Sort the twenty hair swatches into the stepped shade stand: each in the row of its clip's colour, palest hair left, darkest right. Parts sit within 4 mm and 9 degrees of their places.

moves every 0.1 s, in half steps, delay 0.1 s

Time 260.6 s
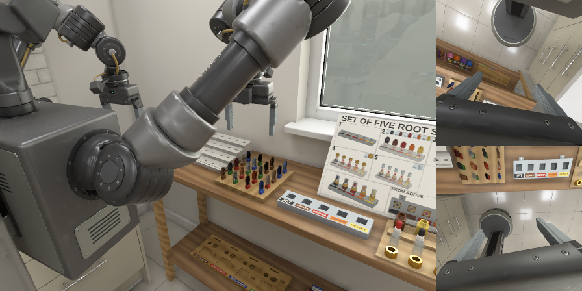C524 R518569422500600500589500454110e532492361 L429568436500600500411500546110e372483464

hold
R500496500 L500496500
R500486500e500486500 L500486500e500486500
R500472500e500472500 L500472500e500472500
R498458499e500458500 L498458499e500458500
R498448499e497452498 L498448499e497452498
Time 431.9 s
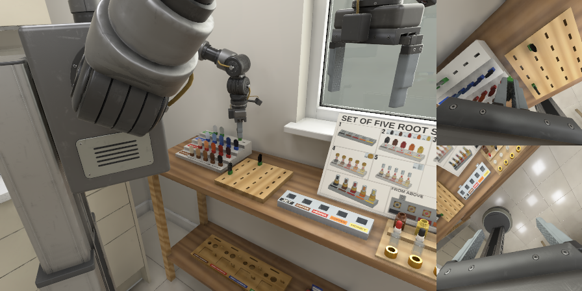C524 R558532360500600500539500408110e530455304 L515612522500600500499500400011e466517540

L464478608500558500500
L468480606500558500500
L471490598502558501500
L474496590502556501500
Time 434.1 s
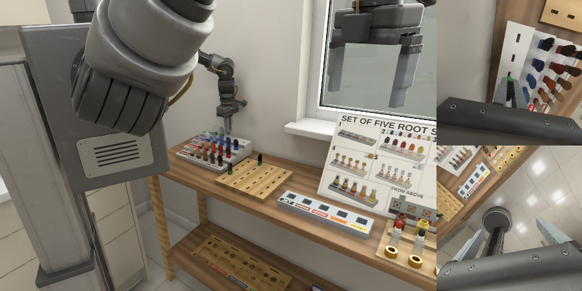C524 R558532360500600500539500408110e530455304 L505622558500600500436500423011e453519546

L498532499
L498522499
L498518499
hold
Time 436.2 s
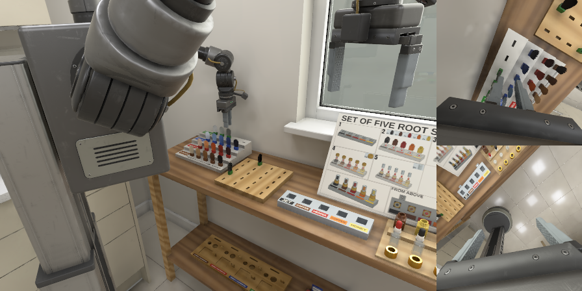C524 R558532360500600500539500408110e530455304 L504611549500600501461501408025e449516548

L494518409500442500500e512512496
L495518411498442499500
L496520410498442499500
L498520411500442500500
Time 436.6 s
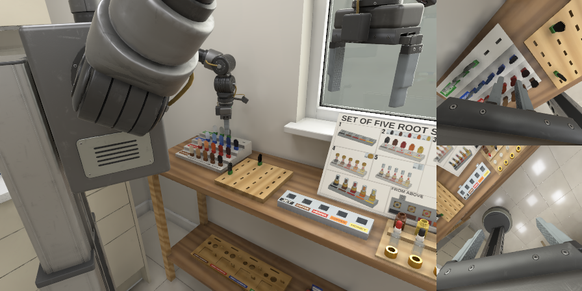C524 R558532360500600500539500408110e530455304 L503614531500600501499501400025e451518547

L500522410500442500500
L504522412500442500500
L504522412497442501500
L504522415497442501500
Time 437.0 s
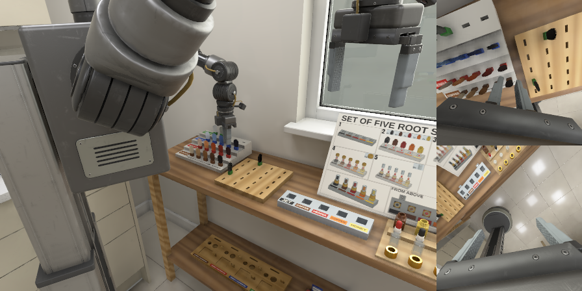C524 R558532360500600500539500408110e530455304 L503618511500600501543501410025e460525543

L504524419500442500500e549526472
L503526428500448500500e547522471
L503526443500462500500
L502522459500478500500
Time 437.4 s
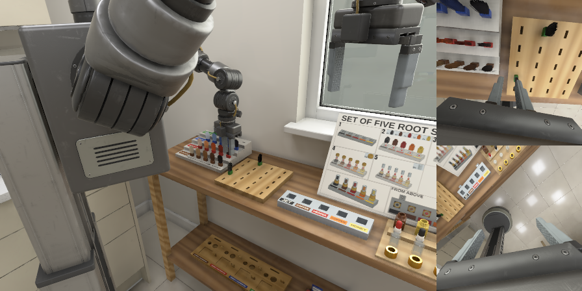C524 R558532360500600500539500408110e530455304 L503623498500600500570500429025e467528539

L503518473500490500500
L501512487
hold
hold
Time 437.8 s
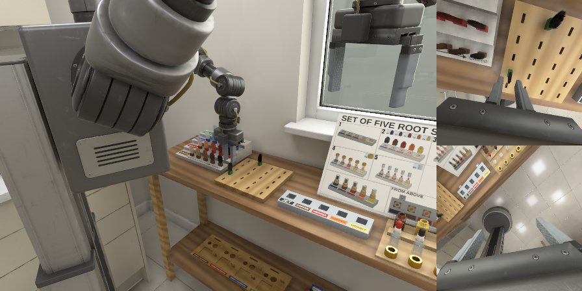C524 R558532360500600500539500408110e530455304 L504626492500600500577500436025e471532535

L500500500
hold
hold
L500530500
L500558500
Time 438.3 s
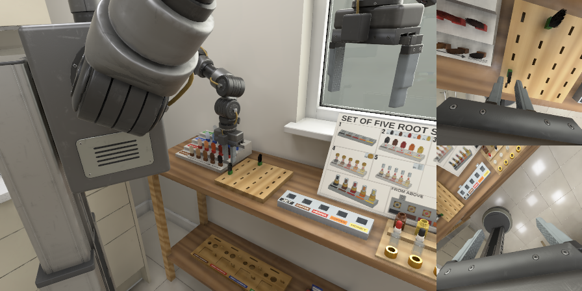C524 R558532360500600500539500408110e530455304 L504628491500600500577500436025e472533535

L498568499
L502552501
L500532500
L500518500
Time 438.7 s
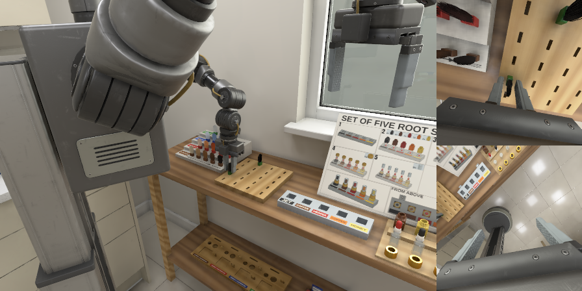C524 R558532360500600500539500408110e530455304 L504639491500600500577500436025e472540533

L498508499
hold
hold
L500500500500500500475
hold
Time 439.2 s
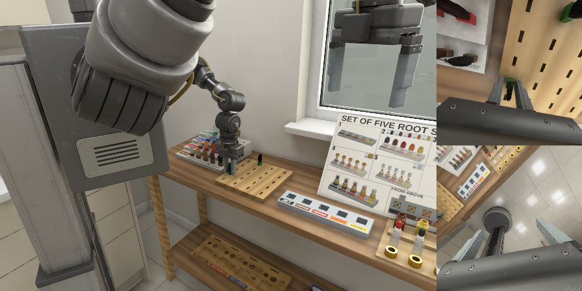C524 R558532360500600500539500408110e530455304 L504640491500600500577500436025e471541533

L500500500
hold
hold
hold
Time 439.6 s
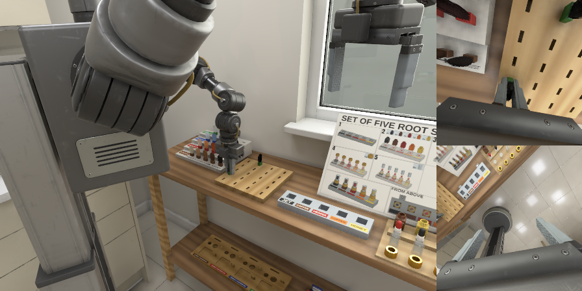C524 R558532360500600500539500408110e530455304 L504640491500600500577500436011e471541533

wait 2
L500476500
L499450502500502500500
L501424506500512500500
L501414513500524500500
L501418532500540500500
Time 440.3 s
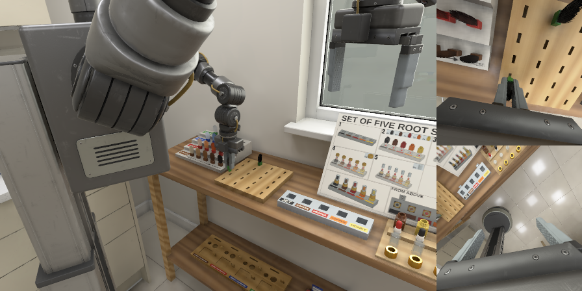C524 R558532360500600500539500408110e530455304 L504632492500600500575500434011e471536535

L501436550499550502500e471440527
L504454569499556502500
L508464576500558500500
L507474578500558500500
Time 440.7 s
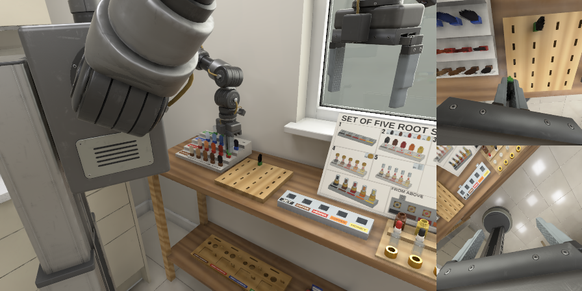C524 R558532360500600500539500408110e530455304 L504618501500600500551500414011e466525540

L508476581500558500500
L511478580502556501500
L512478581503556499500
L513478580501558498500
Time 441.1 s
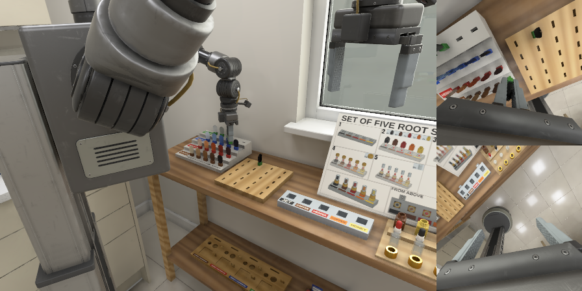C524 R558532360500600500539500408110e530455304 L506614516500600500514500401011e459520544

L514480582500558500500
L515482581500558500500e494472501
L516484579500558500500e501476498
L518488576501560498500
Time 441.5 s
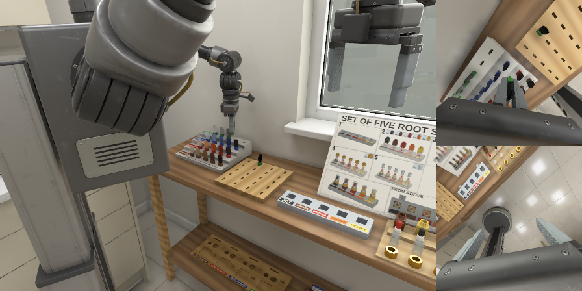C524 R558532360500600500539500408110e530455304 L509610532500600500475500403011e455515545

L516498572500556500500
L512506560502546501500
L510512547502532501500
L507514530501516498500
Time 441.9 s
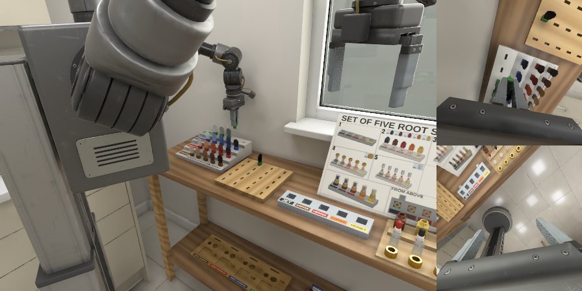C524 R558532360500600500539500408110e530455304 L512609547500600500439500420011e458514544

L505512518501506498500
L500508507
hold
hold
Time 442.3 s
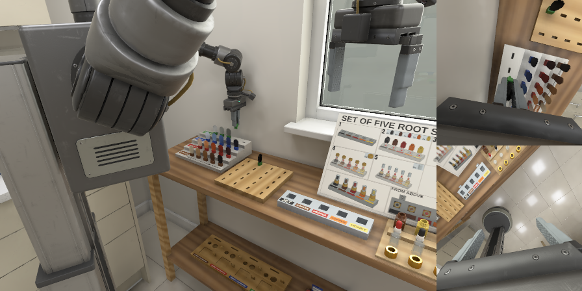C524 R558532360500600500539500408110e530455304 L513611551500600500436500423011e459515544

L500500500
hold
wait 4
L500530500
L498558499
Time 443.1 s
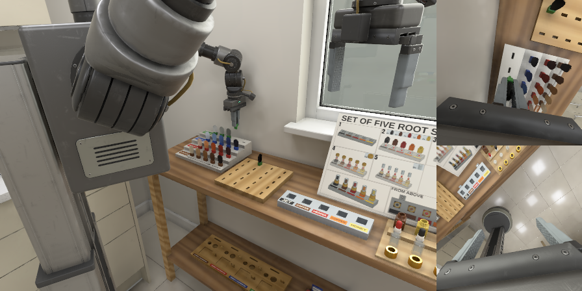C524 R558532360500600500539500408110e530455304 L513611551500600500436500423011e459515544

L498572499
L500560500
L500546500
L500532500
